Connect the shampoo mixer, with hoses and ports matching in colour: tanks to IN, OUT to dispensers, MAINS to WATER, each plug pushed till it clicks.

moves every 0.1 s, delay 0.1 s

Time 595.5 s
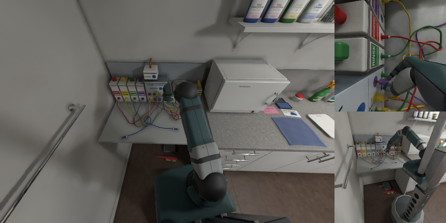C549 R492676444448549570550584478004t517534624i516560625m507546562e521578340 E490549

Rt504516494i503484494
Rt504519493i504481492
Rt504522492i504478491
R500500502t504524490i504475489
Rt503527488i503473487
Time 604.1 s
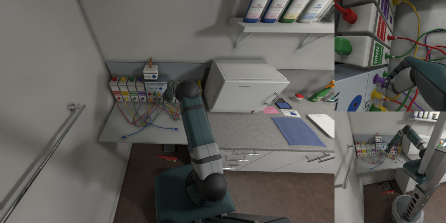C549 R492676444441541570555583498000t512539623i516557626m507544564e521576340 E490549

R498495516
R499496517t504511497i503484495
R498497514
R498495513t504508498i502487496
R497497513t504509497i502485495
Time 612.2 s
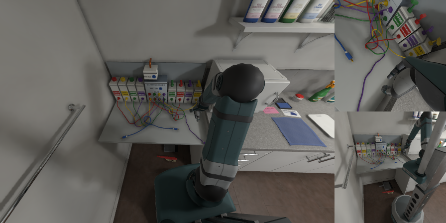C549 R556669377513594470492531595012t515528624i515566625m507543574e546543309 E490549

R500493500e500493500
R500485500e500485501
R500478500e500478500
R500474500e500476498
R500473500e499476497
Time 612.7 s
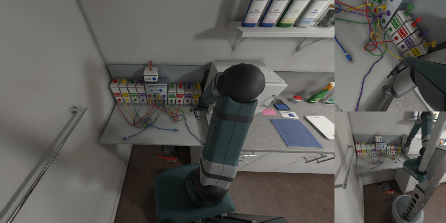C549 R556668377513595470492531595012t515528624i515566625m507543574e546544308 E490549

R500476500e500477498
R500478500e500478500
R500479500e500478501
R500478500e500478500
R500479500e500479500
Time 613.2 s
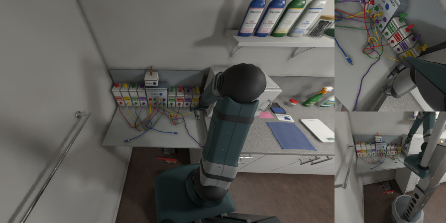C549 R556667377513595470492531595012t515528624i515566625m507543574e546544307 E490549

R500479500e500479500
R500479500e500479501
R500479500e500478501
R500482500e501480503
R501489500e501485504
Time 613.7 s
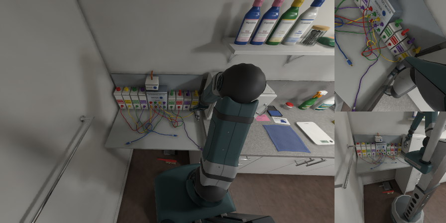C549 R556668377513595470492531595012t515528624i515566625m507543574e546544308 E490549

R501496500e501493503
hold
hold
hold
hold
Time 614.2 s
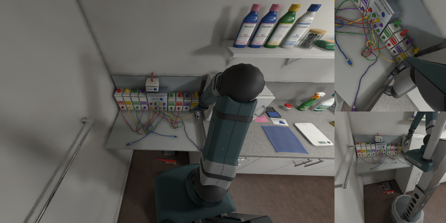C549 R556669377513594470492531595012t515528624i515566625m507543574e546544309 E490549

R500502497501503501500t500504500i500497500
R501506493503506501500
R503519488507514503500i500496500
R505533485511522506500t500499500i499500500
R505542483514526508500t501510497i501490497m500500498
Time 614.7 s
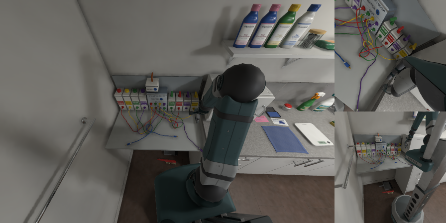C549 R557675374506597475504525597006t515531624i516563625m507543574e547544309 E490549

R505545482515527509500t500501500i500498500m499500500
R505546482515526509500t501512497i502488497m500500499
R505547481516526510500t502522491i504479490m500500497
R505549482516525511500t500503499i500497499m500501500
R505551482516524511500t499491503i498509503m500500501
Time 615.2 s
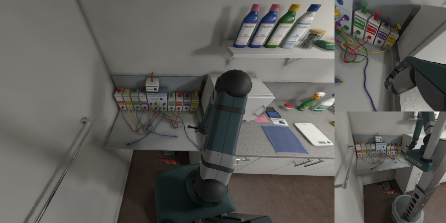C549 R558698366483598504547504588000t516542621i517552622m507544572e553556324 E490549

R504552482516522511500t499490503i498510503
R503551483515519510500i499507502
R502541488511513507500t500497501
R501529493506506504500
R501514497502502501500
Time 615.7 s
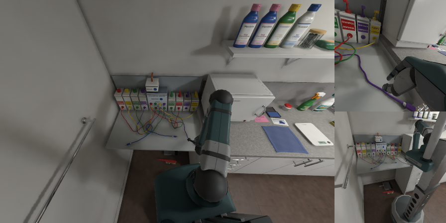C550 R559723359472590534572497569005t515532624i516561625m506544574e563595346 E490549

R501505499
hold
hold
hold
R499503501
R498508502500499500500
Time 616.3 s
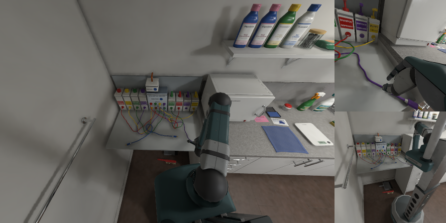C549 R559725359472590534573496569005t515532624i516561625m506544574e564597346 E490549

R496514504
R496517506500498500500
R496516504
R497511503500499500500
hold
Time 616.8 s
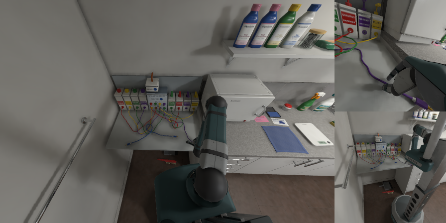C549 R557732361471590533571497570005t515532624i516561625m506544574e562603348 E490549

hold
R500501500
Rt500505500i500497501
hold
Rt500505500i500496500
Rt499505500i501493500
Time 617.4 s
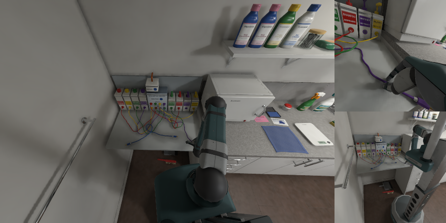C549 R557732361471590533571497571000t516536625i516559626m506544574e562604349 E490549

Rt499505500i501493500
Rt499505500i501493499
Rt499506500i501492498
Rt499507499
hold
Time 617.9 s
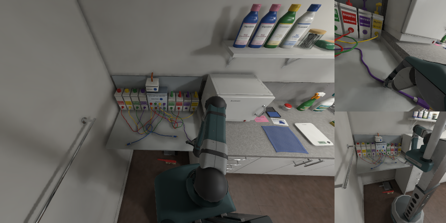C549 R557732361471590534571497570000t516540625i516552626m506544574e562604349 E490549

Rt500507497i501494498
Rt501515494i503486495m500500498
Rt502522491i504479491m500500497
Rt502523490i504478490m500500497
Rt501523490i502478490m500500497
Rm500500497
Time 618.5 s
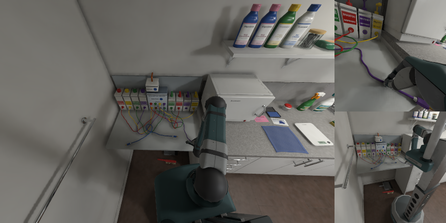C549 R557732361471590534571497570000t516542625i517551625m507544571e562604349 E490549

Rm500500497
Rt502524490m500500497
Rm500500497
R498501502500499500500m500500497
R496501505500498500500m500500497
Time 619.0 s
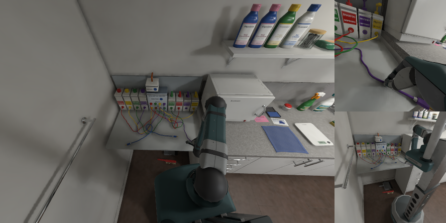C549 R557732361471590534571497571000t516542625i517550625m507544566e562604349 E490549

R491501509500497500500
R487501513500495500500m500501498
R484501515500494500500
R482501515500494500500
R481501513500494500500
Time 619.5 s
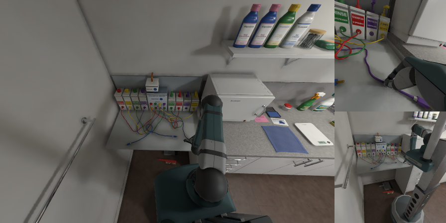C549 R550732367468590531565496576000t515542625i517550625m507545563e555603350 E490549

R481502512500494500500
R480501512500494500500
R480501511500494500500
R479502509500494500500
R478502507500494500500
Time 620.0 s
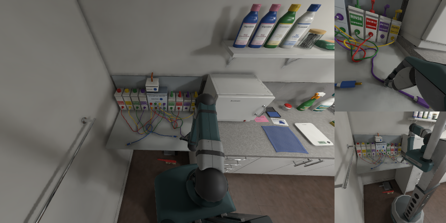C549 R542732372466590528557496582000t515542625i517550625m507545563e549602351 E490549

R480501506500495500500
R485502505500496500500
R491502503
R495501501
hold
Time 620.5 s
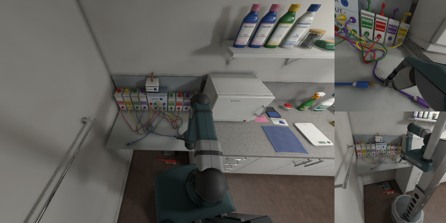C549 R535732374464590526552496586000t515542625i517550625m507545563e542601351 E490549

hold
hold
hold
R499499500t503532485i505471484
R500495499i505470484
R506487497500502500500t503522490i503481490m500500502
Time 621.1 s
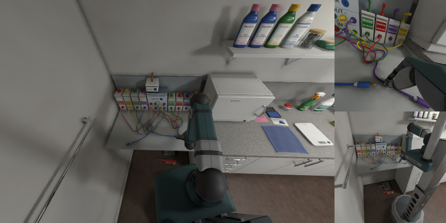C549 R534732374464590526552496586000t514542625i517549625m507545563e542601351 E490549

R514479494500504500500t504501498i500501498m500499507
R524475489500507500500t503486500i497518501m500499507
R530475486500509500500t502485500i498515500m500500506
R521484490m500500506
R509494496500503500500m500499504
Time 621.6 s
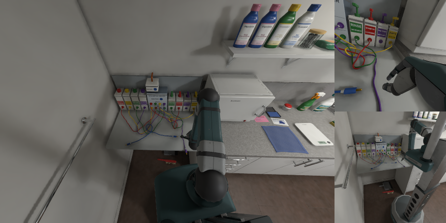C549 R545721369467590529560496580007t515531624i515564625m507544571e549591348 E490549

Rm500500502
Rm500500501
hold
hold
hold
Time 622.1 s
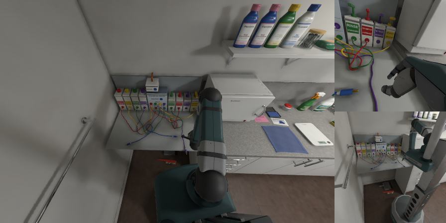C549 R545721369467590530561496579012t515528624i515566625m507544574e551590347 E490549

R498495499498497498500
R497489496495494496500
R496487494491488491500
R494489494487482487500
R493492494484478486500
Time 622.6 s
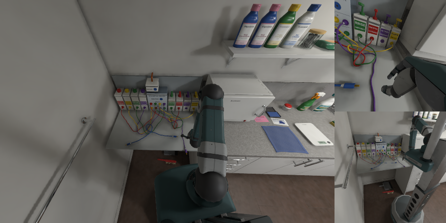C549 R545717367473595518550498586012t515527624i515566625m507543574e549583345 E490549

R493494495483476486500
R494496495484475487500
R493497495484475488500
R493497495485474489500
R493498494485473490500
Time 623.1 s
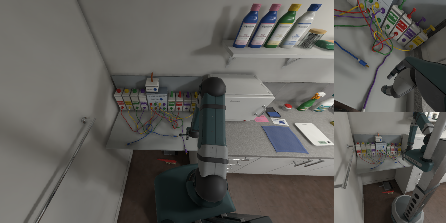C549 R542715362496598483511517598012t515527624i515566625m507543574e545571338 E490549

R493499493485473491500
R493499494485473493500
R493500494486472494500
R493500493486472495500
R493501492486472496500
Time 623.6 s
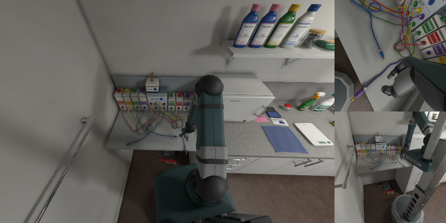C549 R540714358524590464469543585012t515527624i515566625m507543574e540568336 E490549

R493501492486471497500
R494501492487471498500
R494501492487471499500
R494502491486471500500
R494503490486471501500
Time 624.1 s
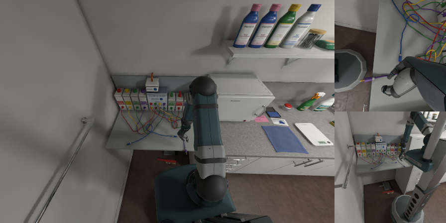C549 R538714354548579462436561546012t515527624i515566625m507543574e535570338 E490549

R495503489487472502500
R495504489487474502500
R496506491490481502500
R498507494494489501500
R500505497498496501500
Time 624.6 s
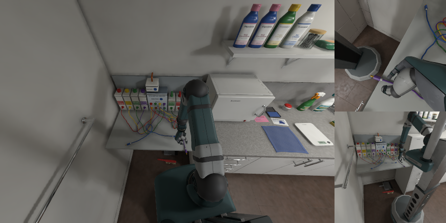C549 R536716349561573470424565502012t515527624i515566625m507543574e530575341 E490549

hold
R500500500500500500500
R500500500
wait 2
R500501499
R500502498
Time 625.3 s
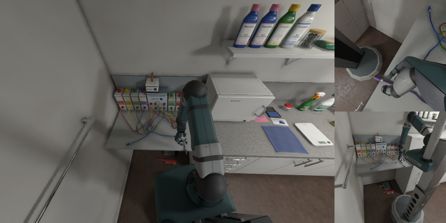C549 R536717348562573471423564500012t515527624i515566625m507543574e530577342 E490549

R499505496
R499508493499501499500
R499512491498502499500
R499515490498503499500
R501518489
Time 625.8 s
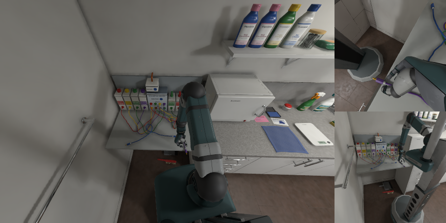C549 R535721345562572468424565500012t515527624i515566625m507543574e529579343 E490549

R503520490500502500500
R507521492500503500500
R509520495500503500500
R509515498500503500500
R506509500500502500500
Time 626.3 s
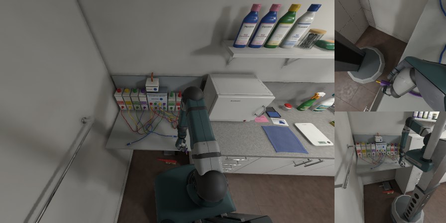C549 R538732341560571464425566503012t515527624i515566625m507543574e531590347 E490549

R503504500
hold
hold
Ri499501500
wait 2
R501501501500501500500
R502502501t500505500i500496500
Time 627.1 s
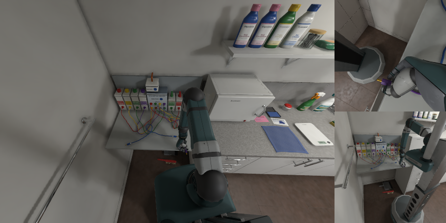C549 R539733341560571464424565504012t515527624i515566625m507543574e532590348 E490549

hold
Ri500496500
R499501501t500504500i500496500
Rt500504500i500496500
Rt500499500i500499500
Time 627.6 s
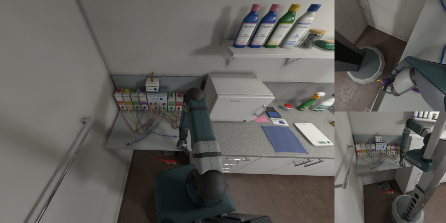C549 R540733341560571464424565504005t515532624i516562625m507543574e533591348 E490549

Rt500506498i501494498m500500499
Rt501513495i502487495m500500497
Rt502518493i503483493
Rm500500497
Rt501512497i502490497m500500497
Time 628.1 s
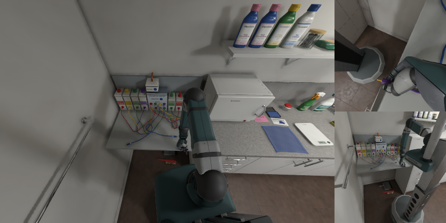C549 R540733341560571463424565504002t515534624i516559625m507543572e533591348 E490549

Rt500507498i500494498m500500497
Rm500500497
Rm500500497
Rm500500497
Rt501508498m500500497
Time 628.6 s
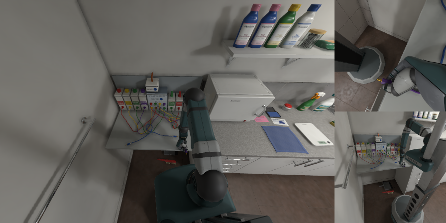C549 R540733341560571463425565504003t515533624i516560625m507543567e532591348 E490549

Rm500500497
Rt502511497i502490497m500501498
R500499500t502513496i502488496
R500496501m500501499
R497488502t501513496
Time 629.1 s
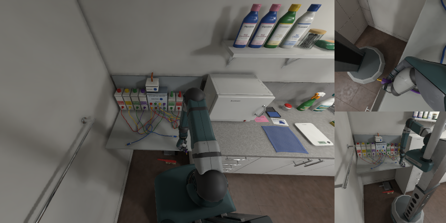C549 R540733341560571463425565504003t516534624i516560625m507544564e532590348 E490549

R494479506
R493470515502508498500
R495465525505518496500
R498470528506526495500
R501479527506531495500
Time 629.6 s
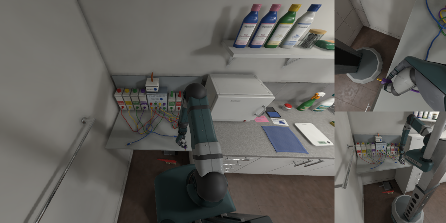C549 R537721347557571459428567515003t516534624i516560625m507545563e532580344 E490549

R503486526507533495500
R504488525507533495500
R505490524507533496500
R505492523507534497500
R506494523507534497500
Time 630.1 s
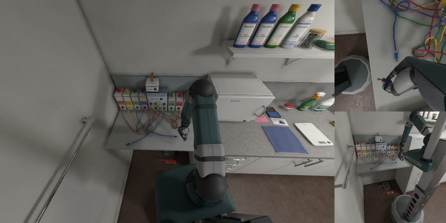C549 R538713360534573441456568558003t516534624i516560625m507545563e537574341 E490549

R506494523507533498500t501514495i502486495
R506494522507533498500t501513496i502487496
R507495521507534499500t501514495i502486495
R507496521507534500500t502512496i502487496
R507497522507534500500t502514496i503486495
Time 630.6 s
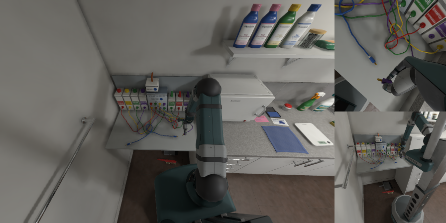C549 R539710371499580440502560580003t515534624i516560625m507545563e542572340 E490549

R507498522507534501500t502512496i502487495
R508499522507533502500t502514496i502486495
R508499522507533502500t502517494i502483493
R508500522508533503500t503520492i504480492
R508501522508534504500t503523491i504478491
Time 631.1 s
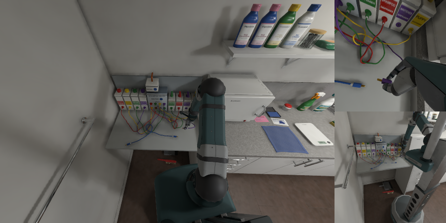C549 R542710384466585461547552571003t515534624i516559625m507545563e545572339 E490549

R508502523508534505500t503526489i504475488
R507502525508533506500t504528488i503472486
R507503526508532506500
R507505528508532507500
R508506530509532508500t506528488
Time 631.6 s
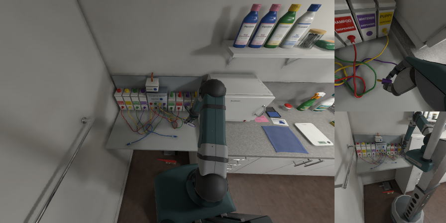C549 R544711398445584500577550540002t514535624i517559625m507545563e547575341 E490549

R508508534509532509500
R509510538509532510500
R509514543508529510500
R509516548507524509500
R509519551505516506500
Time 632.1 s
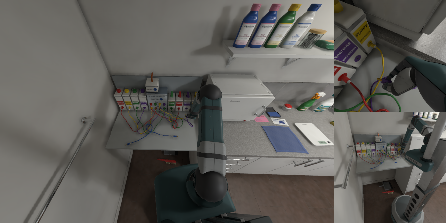C549 R548715418445571543580560503002t516535624i516559625m507545563e548586346 E490549

R509520551503508503500
R508517541
R506512528
R503506513
R501502504t500528487i505473487
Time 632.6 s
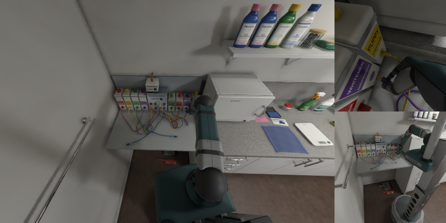C550 R551723441448566554576565494001t519535624i516559625m507545563e548607351 E490549

Rt499525489i504475489
Rt498518493i503482493m500501499
Rt497511496i502488496
hold
hold
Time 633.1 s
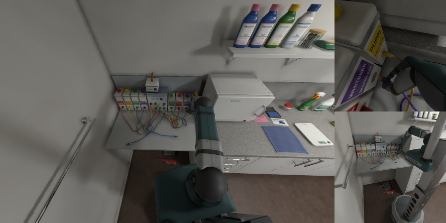C549 R551724442448566554576565494002t518535624i516560625m507545562e548608352 E490549

hold
hold
hold
hold
hold
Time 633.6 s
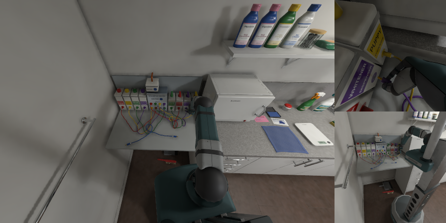C549 R551724442448566554576565494003t517534624i517560625m507546562e548608352 E490549

hold
hold
hold
hold
hold
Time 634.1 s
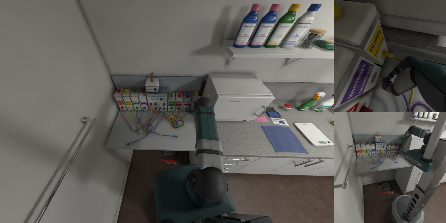C549 R551724442448566554576565494003t517534624i517560625m507546562e548608352 E490549

R500499501501499499500
R500499501502498499500
R500499501502498499500
R500499501501498499500
R499499502501498499500
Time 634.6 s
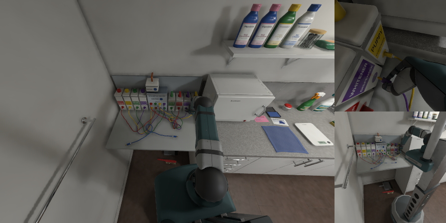C549 R551724442448565555577564497003t517534624i517560625m507546562e548608352 E490549

R499499502502498499500
R499499501502498499500t497512496
R500498501501498499500
R500499501
R500500501
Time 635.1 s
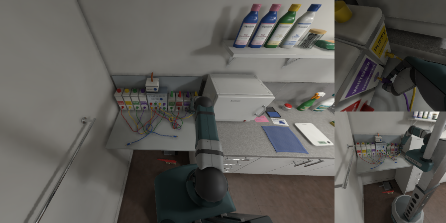C549 R551723443447565554578562501003t516534624i517560625m507546562e548608352 E490549

R500502502
R499503503501500500500t500512496
R499503504
R500502504
hold
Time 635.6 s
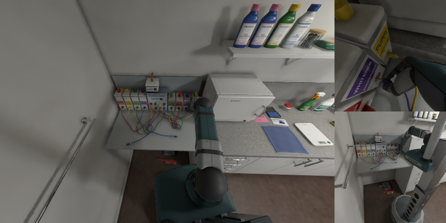C549 R551724445447565555578562502003t515534624i517560625m507546562e548609352 E490549

R501499503
R501498503t503515495i502484494
R501497503t503518493i502481492
R501497503t504521492i503478491
R502496503t503524490i504476489
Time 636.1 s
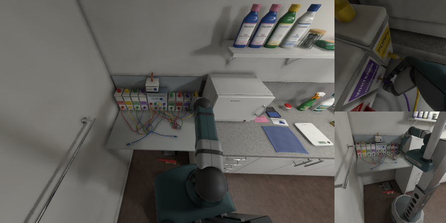C549 R551724446447565555578562502003t515535624i516559625m507546562e548610352 E490549

Rt504527489i505473488
Rt504528488i505472486
Rt504527488
hold
hold
